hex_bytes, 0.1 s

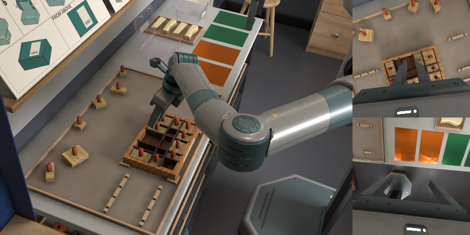R 358 692 1377, 0 100 0, 41 0 91, 128. L 0 850 935, -27 95 16, 50 0 87, 29. Base. Camera 953, 5 66 75, 100 -8 0

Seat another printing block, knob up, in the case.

8008008008008008000008B270D84980B8257E6C6B800800800
